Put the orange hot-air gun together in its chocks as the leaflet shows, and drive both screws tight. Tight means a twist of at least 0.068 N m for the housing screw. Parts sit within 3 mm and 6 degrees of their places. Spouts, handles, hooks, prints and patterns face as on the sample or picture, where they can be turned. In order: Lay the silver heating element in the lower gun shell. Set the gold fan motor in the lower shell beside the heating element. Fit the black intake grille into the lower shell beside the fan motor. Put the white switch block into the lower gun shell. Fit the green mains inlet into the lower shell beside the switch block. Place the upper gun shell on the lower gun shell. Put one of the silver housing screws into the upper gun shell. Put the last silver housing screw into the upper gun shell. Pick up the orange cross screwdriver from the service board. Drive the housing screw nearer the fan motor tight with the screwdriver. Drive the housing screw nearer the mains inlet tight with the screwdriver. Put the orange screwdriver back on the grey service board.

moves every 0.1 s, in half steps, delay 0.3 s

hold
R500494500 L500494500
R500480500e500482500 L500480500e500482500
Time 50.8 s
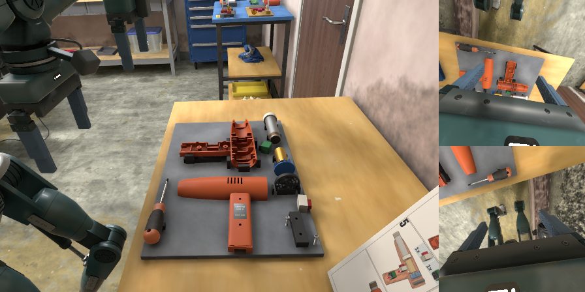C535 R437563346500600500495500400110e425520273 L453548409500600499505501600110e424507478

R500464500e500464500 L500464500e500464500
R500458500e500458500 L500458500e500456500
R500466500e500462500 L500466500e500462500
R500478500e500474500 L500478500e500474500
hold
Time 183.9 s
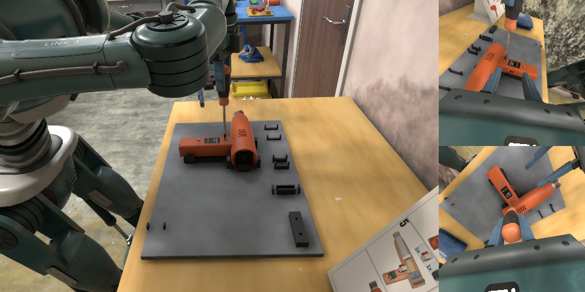C535 R500569413500600500527500596028e485527341 L493591436512544411401502487044e422557523

R500500500500392500500
R500500500500392500500
R500500500500392500500
R500500500500392502500
R500500500500394502500
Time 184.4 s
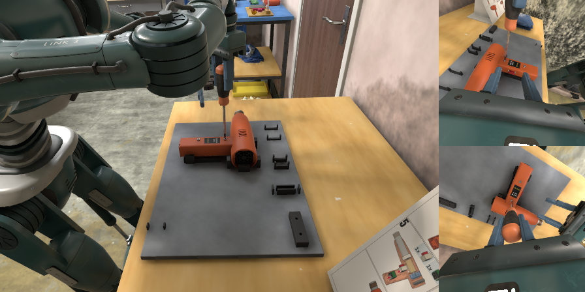C535 R500569413500600501432500573028e485527340 L493591436512544411401502487044e422557523

R500500500500392500500
R500498500500392500500e500508502
R500498500500392500500
R498500500502392500500
R498502500500392500500
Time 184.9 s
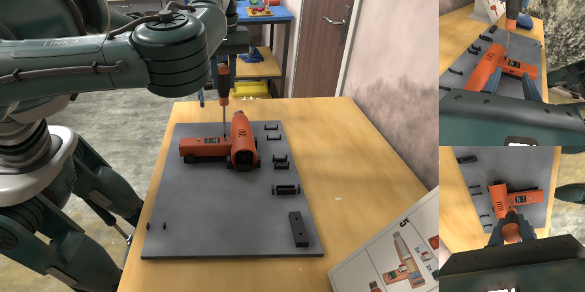C535 R500569413499600501402500480028e485527340 L493591436512544411401502487044e422557523

R500500500500392502500
R500500500500392502500
R500500500500392500500
R500500500500392500500
R500500500500400500500
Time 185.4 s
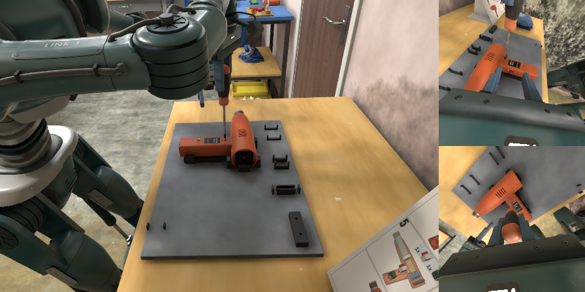C535 R500569413498600501467500406028e485528341 L493591436512544411401502487044e422557523

R500506498500438500500
R500514498500478500500
hold
R500510500
hold
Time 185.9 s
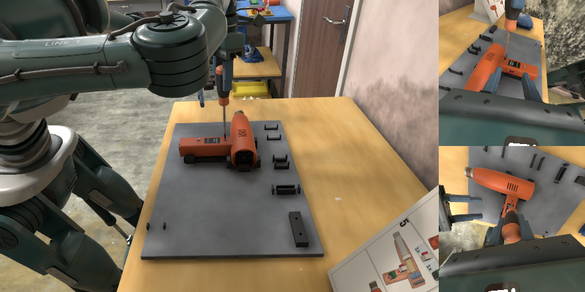C535 R500569413499600500551500414028e485527341 L493591436512544411401502487044e422557523

hold
R500510500500546500500
R500510500500592500500
R500510500500608500500
R500508500500610500500
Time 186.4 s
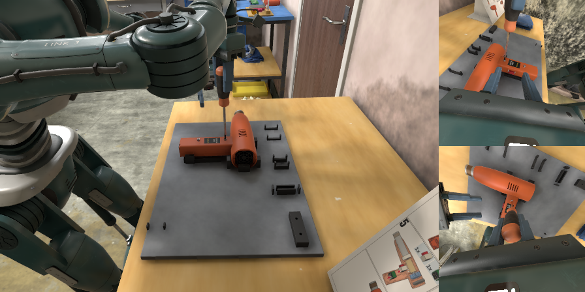C535 R500570413499600500549500413028e485528341 L493591436512544411401502487044e422557523

R500508500500610500500
R500508500500610500500
R500508500500610502500e502512500
R500508500500610502500
R500508500500608500500
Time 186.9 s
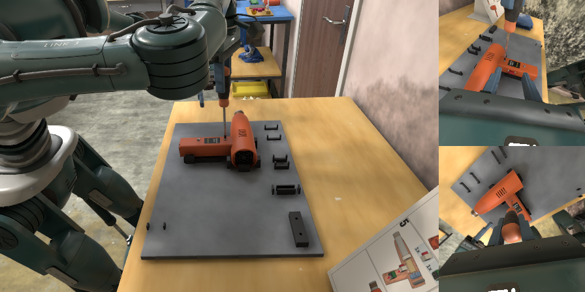C535 R500570413499600501453500412028e485528340 L493591436512544411401502487044e422557523

R500508500500610500500
R500508500500610502500
R500508500500610502500
R500508500500610500500
R500508500500610500500
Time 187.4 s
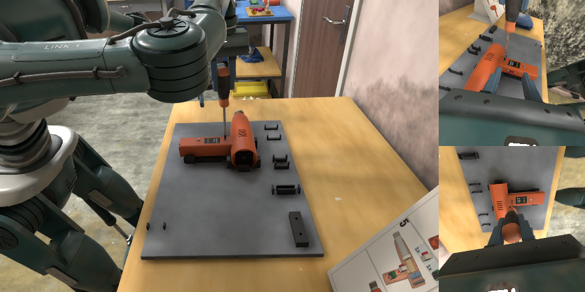C535 R500570413500600501400500494028e485529340 L493591436512544411401502487044e422557523

R500508500500612502500
R500508500500612502500
R498508502500610500500
R498508502500610500500
R500508500500610502500e500510506
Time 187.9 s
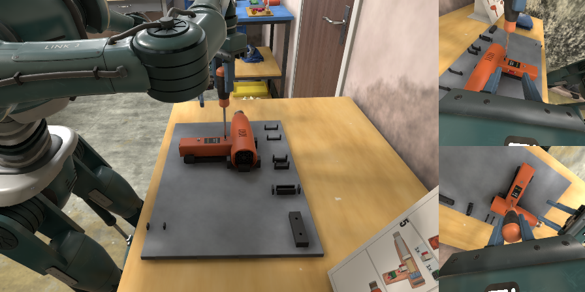C535 R500570413501600501444500583028e485528340 L493591436512544411401502487044e422557523

R500508500500608502500e500502500
R500508500500610500500e500486498 Le502496500
R498508500500610500500e500488498
R500508500500610500500e500498500
R500508500500604500500
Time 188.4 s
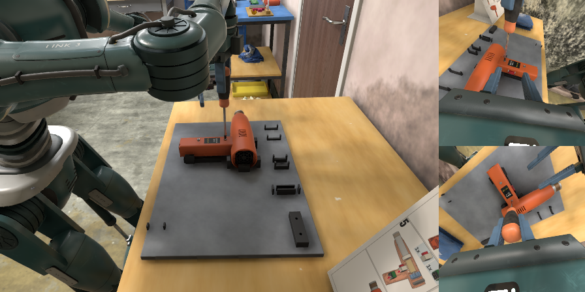C535 R500570413500600499541500591028e485528341 L493591436512544411401502488044e422557523

R500508500500566500500
hold
hold
hold
R500500500
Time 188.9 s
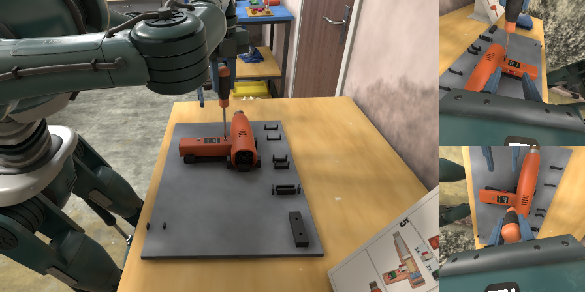C535 R500570413500600499594500535028e485526341 L493591436512544411401502487044e422557523

R500494500500494500500
R500492500500456502500
R500494500500414502500
R500498502500396500500
R500498502502394500500
R500500500502392500500
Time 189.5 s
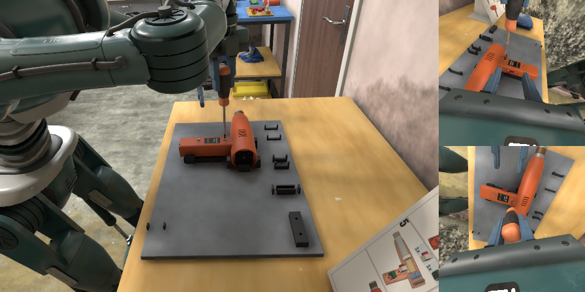C535 R500569413499600499583501556028e485526341 L493591436512544411401502487044e422557523

R500500500500392500500
R500500500500392500500
R500500500500392500500
R500500500502392500500
R500500500502394500500
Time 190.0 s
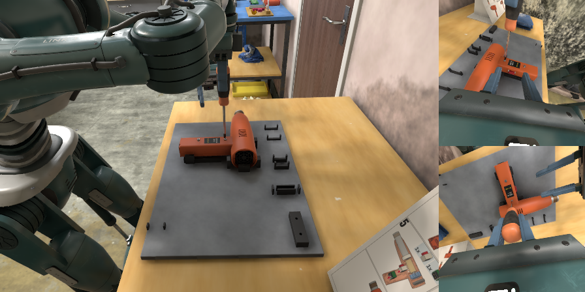C535 R500569413500600500497500600028e485526340 L493591436512544411401502487044e422556523

R500500500500392500500
R500500500500392500500
R500500500500394500500
R500500500500392500500
R500500500500392502500
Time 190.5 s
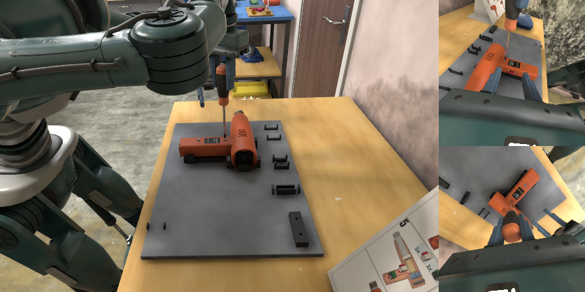C535 R500569413500600501413500549028e485526340 L493591436512544411401502487044e422556523

R500500500500392502500
R500498500500392500500
R500498500500392500500
R500500500500392500500
R500500500500390500500
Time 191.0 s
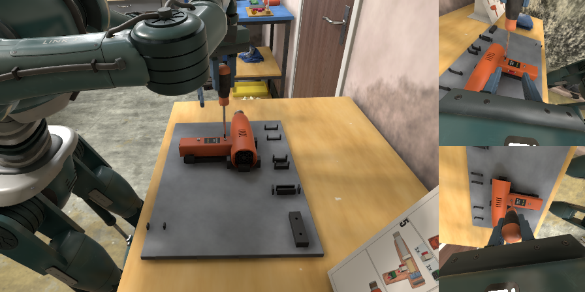C535 R500569413499600501418500442028e485526340 L493591436512544411401502487044e422557523

R500500500500392500500
R500500500500394502500
R500500500500392502500
R500500500502398500500
R500508500502436500500
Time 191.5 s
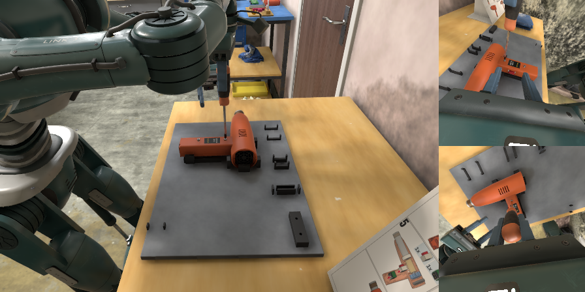C535 R500569413499600500496500400028e485526340 L493591436512544411401502487044e422557523

R500514500500478500500
R500510500
hold
hold
R500510500500546500500e500514496
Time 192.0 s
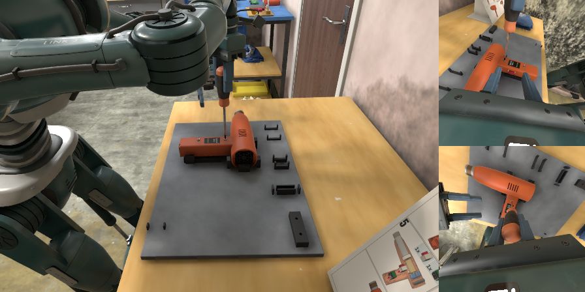C535 R500570413499600500553501415028e485526341 L493591436512544411401502488044e422556523

R500510500500592500500
R500508500500608500500
R500508500500610500500
R500508500500610500500
R500508500500610500500
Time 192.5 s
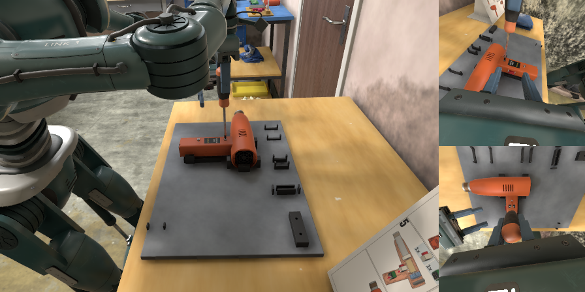C535 R500570413499600500512500401028e485528341 L493591436512544411401502487044e422556523

R500508500500610500500
R500508500500610500500
R500508500500610502500
R500508500500610502500
R500508500500608500500
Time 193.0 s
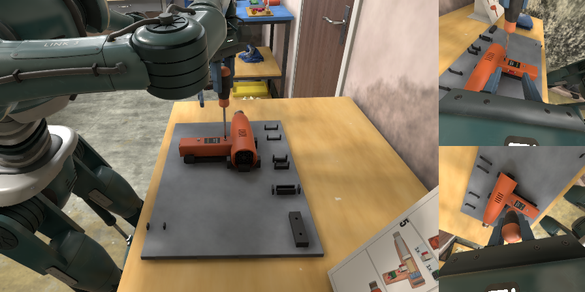C535 R500570413500600501422500438028e485528340 L493591436512544411401502487044e422556523

R498508500500610500500
R500508500500610500500
R500508500500610502500
R500508500500610502500
R500508500500610500500
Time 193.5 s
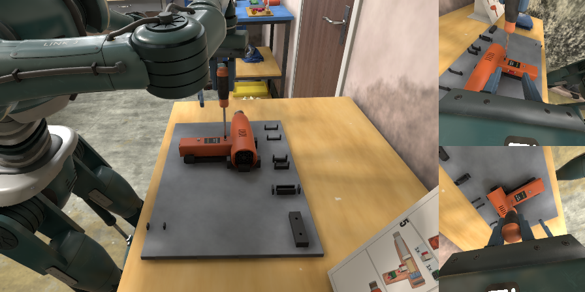C535 R500570413501600501410500544028e485527340 L493591436512544411401502487044e422556523

R498508500500610500500
R500508500500608500500
R500508500500608500500
R500508500500610500500
R500508500500612500500e500512500
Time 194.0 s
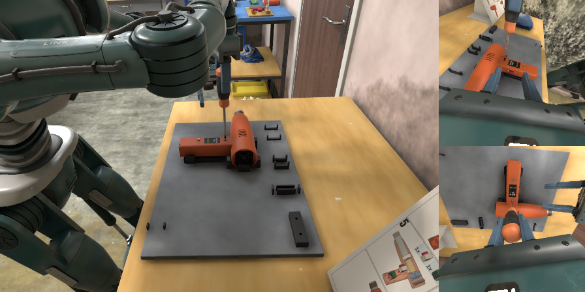C535 R500570413501600500481500598028e485527340 L493591436512544411401502487044e422556523

R500508500500610500500
R500508500500610500500
R500508500500602500500
R500508500500564500500
R500508500500524500500
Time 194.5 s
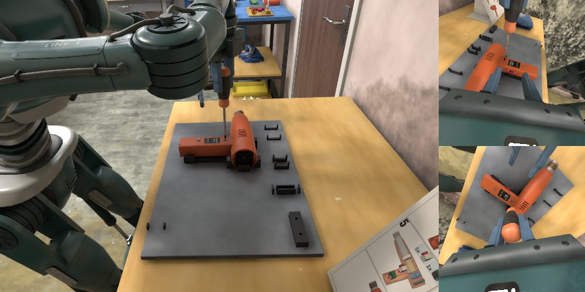C535 R500570413500600499574500567028e485528341 L493591436512544411401502487044e422557523

hold
hold
R500500500
R500494500500492502500
R500492500500454502500
R500492500500414500500
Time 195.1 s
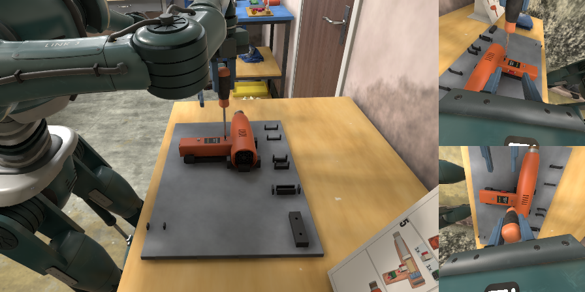C535 R500570413500600499594500534028e485528341 L493591436512544411401502487044e422557523

R500496500502396500500
R500500500502392500500
R500500500500394500500
R500500500500394500500
R500500502500394500500
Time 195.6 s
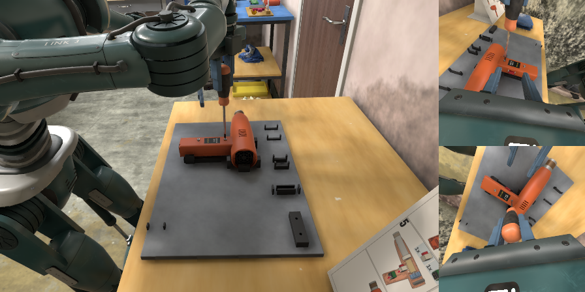C535 R500569413500600499563501578028e485527341 L493591436512544411401502487044e422557523

R500500500502392500500
R500498500502392500500
R500500500500392500500
R500500500500392500500
R500500500500394500500
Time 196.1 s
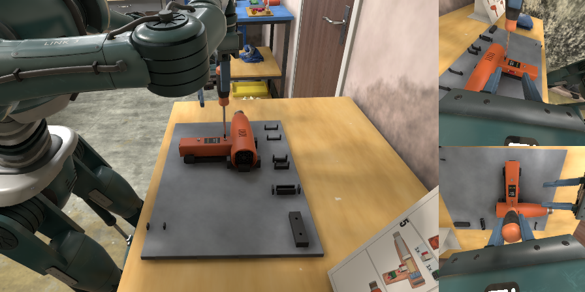C535 R500569413500600500466500594028e485527340 L493591436512544411401502487044e422557523

R500500500500392500500
R500500500500392500500
R500498500500392502500
R500498500500392502500
R500500500500392500500
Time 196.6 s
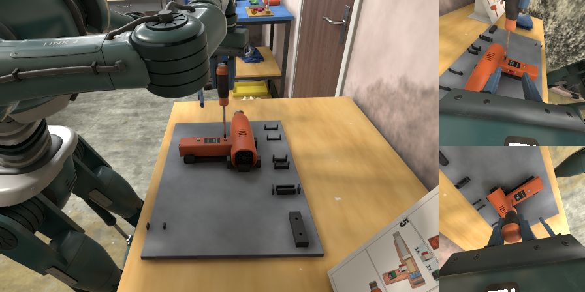C535 R500569413500600501402500520028e485527340 L493591436512544411401502487044e422557523

R500500500502392500500
R500500500502392500500
R500500500500390500500
R500500500500390500500
R500500500500392500500
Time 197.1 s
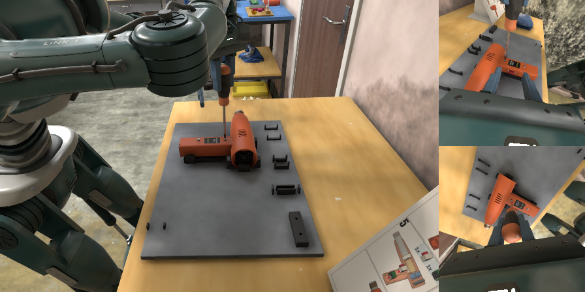C535 R500569413499600501431500427028e485527340 L493591436512544411401502487044e422557523

R500500500500394500500
R500500500500400500500e500510502
R500508500500438500500
R498514500500478500500
R500510500500496500500
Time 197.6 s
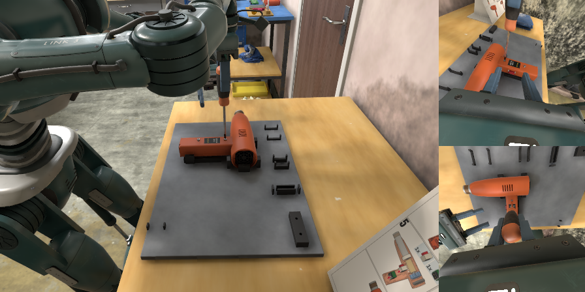C535 R500569413499600500527501404028e485527340 L493591436512544411401502487044e422557523

R500510500
hold
hold
R500510500500542500500
R500510500500582500500
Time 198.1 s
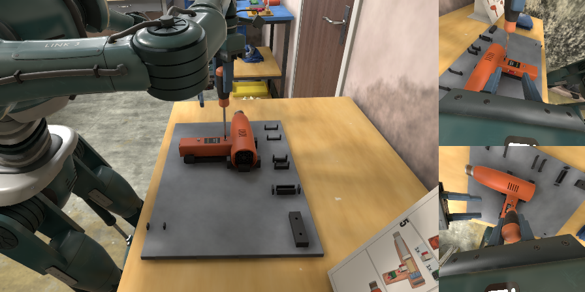C535 R500570413499600500553501415028e485528341 L493591436512544411401502487044e422556523

R500510500500598500500
R500508500500600502500
R500508500500598502500
R500508500500598500500
R500508500500598500500
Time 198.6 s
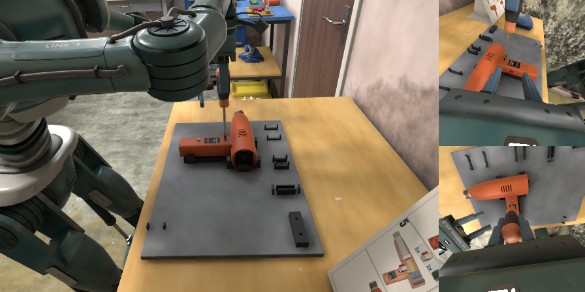C535 R500570413499600500499500400028e485528341 L493591436512544411401502487044e422556523

R500508500500598502500
R500508500500598502500
R500508500500598500500
R500508500500598500500
R500508500500598502500
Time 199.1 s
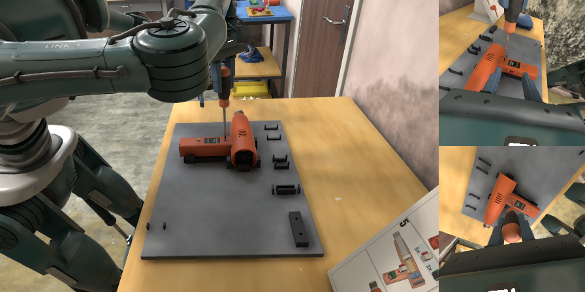C535 R500570413499600501420500440028e485529340 L493591436512544411401502487044e422556523

R500508500500598502500
R498508500500592500500
R498508500500558500500
R500508500500522502500
hold
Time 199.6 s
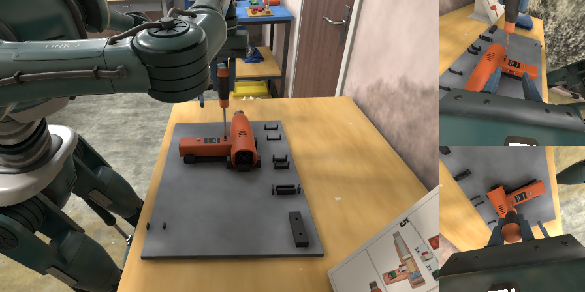C535 R500570413500600501404500526028e485529340 L493591436512544411401502487044e422556523

hold
R500508500500544500500
R500508500500588500500
R500508500500602500500
R500508500500604500500
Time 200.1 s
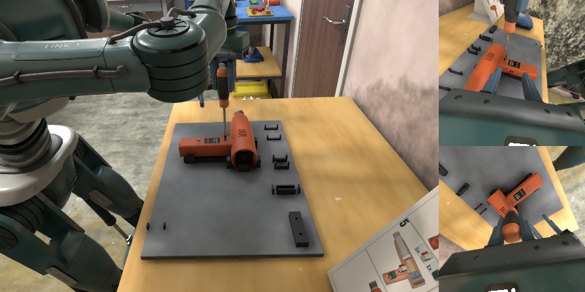C535 R500570413500600501411500546028e485528340 L493591436512544411401502487044e422556523

R500508500500606500500
R500508500500604500500
R500508500500604500500
R500508500500606500500
R500508500500606500500
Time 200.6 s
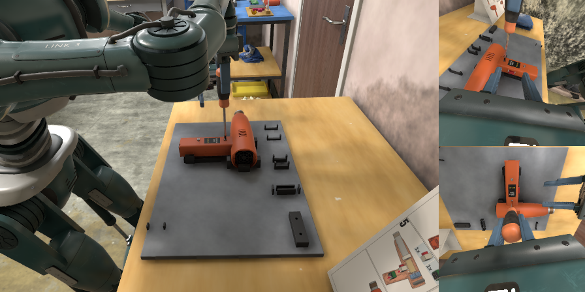C535 R500570413501600500487500599028e485528340 L493591436512544411401502487044e422556523

R500508500500606500500
R500508500500606500500e500492498 Le502500500
R500508500500598500500e500488498
R500508500500562500500e500494498
R500508500500522500500e500502498
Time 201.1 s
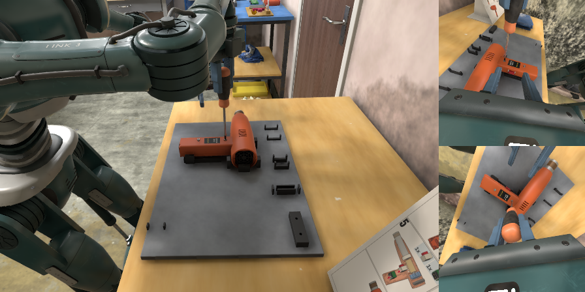C535 R500570413500600499575500566028e485529341 L493591436512544411401502488044e422556523

Re500502498
hold
R502506500
R502500500
R500494500500494500500
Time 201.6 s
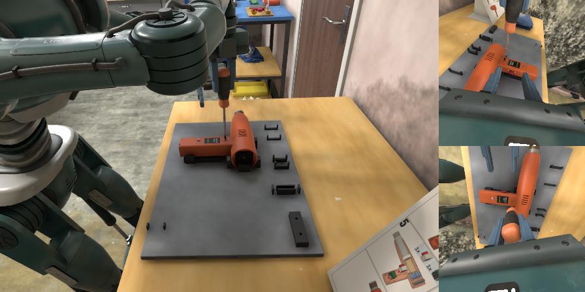C535 R500570413500600499594500535028e485526341 L493591436512544411401502487044e422556523

R500492500502456500500
R500494500502416500500
R500498500500398500500
R500500500500392500500
R500500500500392500500
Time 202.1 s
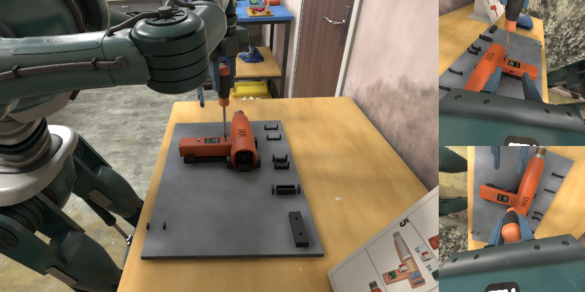C535 R500569413500600500583500555028e485526341 L493591436512544411401502488044e422556523

R500500500500392500500
R500500500500394500500
R500500500500394500500
R500498500500392502500
R500498500500392502500
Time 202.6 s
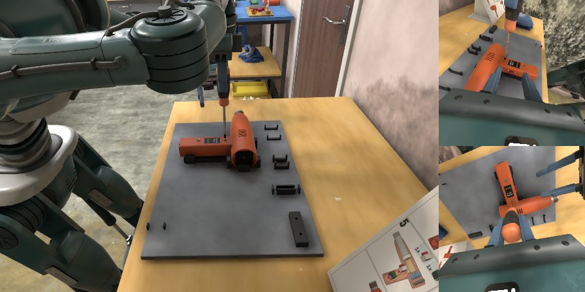C535 R500569413501600500497500600028e485526340 L493591436512544411401502487044e422556523

R500500500502392500500
R500500500502392500500
R500500500500392500500
R500500500500394500500
R500500500500392500500
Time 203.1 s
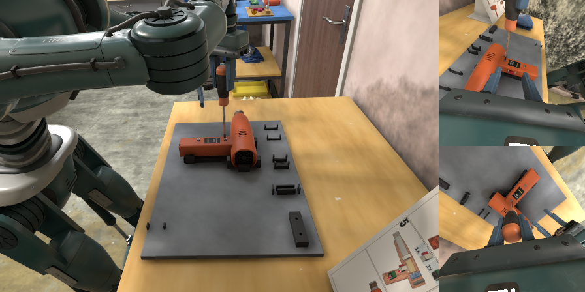C535 R500569413500600501408499539028e485526340 L493591436512544411401502487044e422556523

R500500500500392500500
R500500500500392500500
R500500500500392502500
R500500500500392502500e500508504
R500500500502392500500
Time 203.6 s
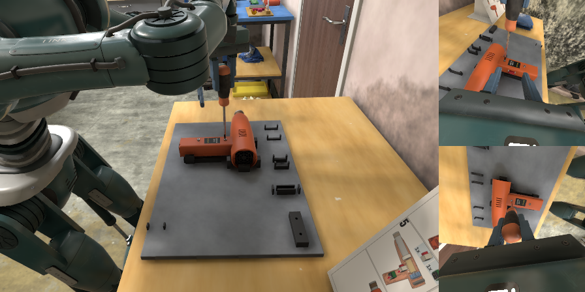C535 R500569413499600501413500451028e485526340 L493591436512544411401502487044e422556523

R500500500500392500500
R500498500500394500500
R498498500500392500500
R500500500500398500500
R500508500500436500500
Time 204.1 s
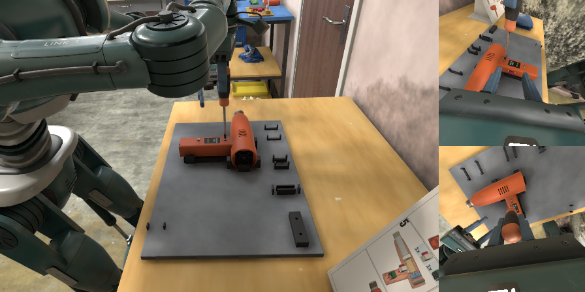C535 R500569413498600500507500400028e485527341 L493591436512544411401502488044e422556523

R500514500
R500512500
R500510500
hold
hold
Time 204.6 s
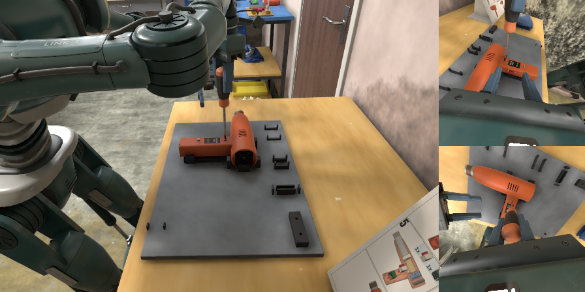C535 R500570413499600500553501415028e485527341 L493591436512544411401502488044e422556523

R500510500500542500500
R500510500500582500500
R500510500500596500500
R500508500500598500500
R500508500500600500500
R500508500500598502500
